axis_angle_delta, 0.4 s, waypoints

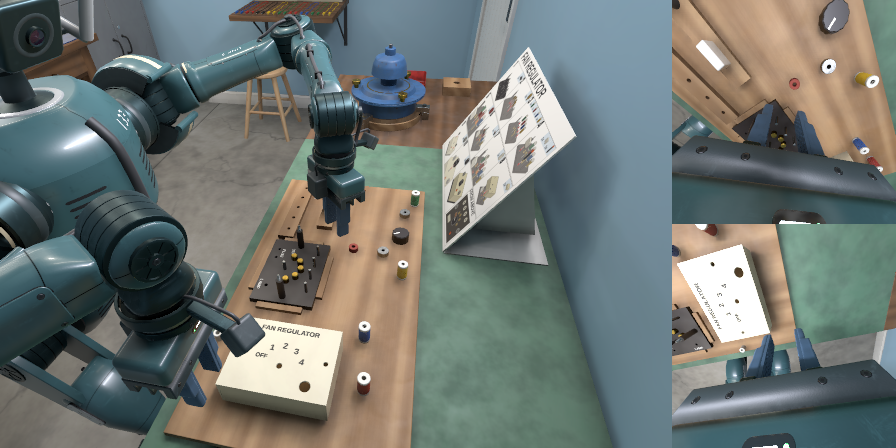R 362 -240 142, 0 0 -100, 0 -100 0, 30. L 441 109 85, 0 -1 -100, 68 -73 1, 32. Base. Camera 560 -424 548, -17 74 -65, 98 20 -3

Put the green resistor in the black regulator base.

left position: 10.1 13.0 -0.8; rotation: 0.77 -0.60 0.21 0.3
base: 0.0 0.0 0.0
